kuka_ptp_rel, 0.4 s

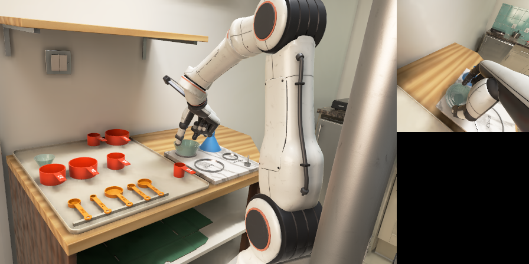R joints 26 8 112 -55 38 89, 594 -331 962, 35 2 -94, 6 -100 0, 48, tips 21 19 177, 21 113 178, 9 62 94, -14 59 84, -31 57 76. Torso joints 430. Base. Camera -110 490 1328, 60 -75 -30, -76 -64 9

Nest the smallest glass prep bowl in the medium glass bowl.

GRIP(53.7)
SET_thumb({thumb_x 0.0, thumb_y -2.6, thumb_z 0.0})
SET_index({index_x 0.5, index_y 2.8, index_z 0.0})
SET_middle({middle_x 0.0, middle_y -0.3, middle_z 9.7})
SET_ring({ring_x 0.2, ring_y -3.0, ring_z 6.7})
SET_little({little_x -0.7, little_y -0.3, little_z 3.6})
